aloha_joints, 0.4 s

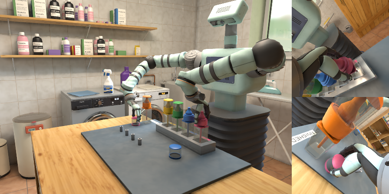R joints 58 77 -83 92 147 -57 -74, 410 -314 910, 0 0 -100, 0 100 0, 45, tips 13 9 105, 18 66 106, 4 67 106. L joints 89 51 -94 108 155 -92 -81, 320 124 1008, 0 0 -100, 99 17 0, 60, tips 13 -3 105, 18 -76 105, 3 -75 106. Torso joints 329. Base. Camera 979 761 1284, -50 -84 -19, -86 51 0
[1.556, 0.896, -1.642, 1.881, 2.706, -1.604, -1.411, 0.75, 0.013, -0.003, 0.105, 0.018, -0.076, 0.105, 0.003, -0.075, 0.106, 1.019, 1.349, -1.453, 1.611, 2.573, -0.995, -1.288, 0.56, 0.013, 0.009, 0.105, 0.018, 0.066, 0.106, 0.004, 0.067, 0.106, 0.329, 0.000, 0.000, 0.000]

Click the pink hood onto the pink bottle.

[1.507, 1.158, -1.664, 2.097, 2.443, -0.985, -0.983, 0.74, 0.013, -0.003, 0.104, 0.018, -0.075, 0.105, 0.003, -0.075, 0.106, 1.092, 1.431, -1.435, 1.693, 2.595, -1.060, -1.194, 0.33, 0.015, 0.040, 0.098, 0.017, 0.046, 0.101, 0.003, 0.055, 0.102, 0.327, 0.000, 0.000, 0.000]
